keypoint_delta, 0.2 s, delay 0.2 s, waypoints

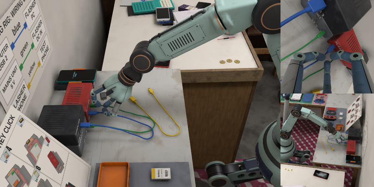R -163 681 684, -60 80 1, -34 -26 90, 13, tips 0 -13 133, 14 8 134, -12 7 133. Camera 1535, -3 67 74, 100 5 0

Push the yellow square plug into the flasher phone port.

R544478491505505532520503544t500497500i500500498m498501500
